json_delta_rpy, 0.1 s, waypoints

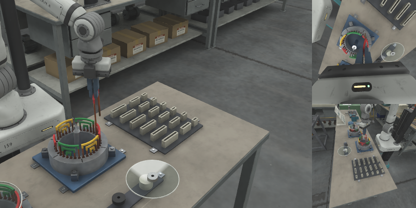R 418 181 1097, 0 -1 -100, 72 69 -1, 4. Camera 1246 -345 1675, -60 59 -54, 68 73 3

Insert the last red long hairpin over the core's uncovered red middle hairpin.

{"arm": {"position": {"x": -19.4, "y": -50.5, "z": 6.6}, "rotation": {"roll": -0.5, "pitch": 0.0, "yaw": 9.0}, "grip": 0.00}}
